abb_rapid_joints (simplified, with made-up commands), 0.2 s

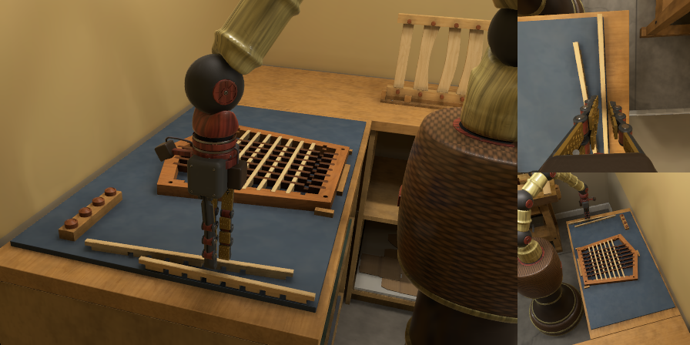R joints -45 29 34 80 0 37 -138, 462 438 72, 0 -1 -100, -6 100 -1, 19. Torso joints 249. Base. Camera 181 1062 537, 29 -86 -42, -94 -34 4
MoveAbsJ [-45.5,29.4,33.9,79.6,-0.5,37.1,-137.9], v10, fine, tool0;
g_MoveTo 19.2;
Set_torso [248.8];
Set_base [0.0,0.0,0.0];

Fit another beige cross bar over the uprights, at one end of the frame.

MoveAbsJ [-45.5,30.4,34.4,79.3,-0.5,35.8,-137.8], v80, fine, tool0;
